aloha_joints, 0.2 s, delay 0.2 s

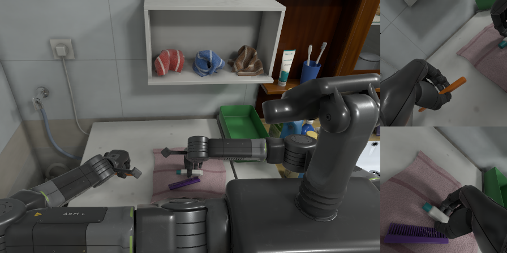R joints 77 -12 -91 71 39 -83 86, 482 184 23, 0 0 -100, 100 3 0, 19, tips 16 28 125, 21 63 125, 4 62 125, -12 59 122, -28 57 109. L joints 49 96 -68 119 43 -21 47, 432 412 72, 29 -5 -96, -94 15 -30, 8, tips 15 -34 124, 21 -57 126, 4 -58 125, -13 -56 122, -28 -54 109. Torso joints 292. Base. Camera -301 249 786, 81 -7 -58, -6 -100 3
[0.849, 1.680, -1.185, 2.080, 0.759, -0.359, 0.824, 0.08, 0.015, -0.034, 0.124, 0.021, -0.057, 0.126, 0.004, -0.058, 0.125, -0.013, -0.056, 0.122, -0.028, -0.054, 0.109, 1.351, -0.209, -1.595, 1.248, 0.676, -1.447, 1.499, 0.20, 0.016, 0.028, 0.125, 0.021, 0.063, 0.125, 0.004, 0.062, 0.125, -0.012, 0.059, 0.122, -0.028, 0.057, 0.109, 0.292, 0.000, 0.000, 0.000]

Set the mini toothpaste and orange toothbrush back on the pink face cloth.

[0.849, 1.680, -1.185, 2.080, 0.759, -0.359, 0.824, 0.00, 0.014, -0.044, 0.121, 0.021, -0.051, 0.123, 0.004, -0.057, 0.124, -0.012, -0.056, 0.121, -0.028, -0.053, 0.109, 1.350, -0.209, -1.595, 1.248, 0.675, -1.447, 1.499, 0.27, 0.016, 0.024, 0.125, 0.021, 0.067, 0.126, 0.004, 0.066, 0.125, -0.012, 0.065, 0.122, -0.028, 0.062, 0.109, 0.292, 0.000, 0.000, 0.000]
